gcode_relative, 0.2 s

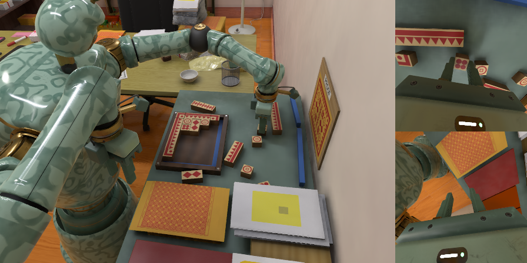R 338 -221 1041, 0 -1 -100, 94 -33 0, 39. L 642 192 838, 1 0 -100, -12 -99 0, 30. Base. Camera 593 -574 1511, -17 72 -68, 98 17 -6

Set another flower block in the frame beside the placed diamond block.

T2 G91 G1 X-22.1 Y-4.3 Z12.5 A0.0 B0.1 C1.0 S0.2
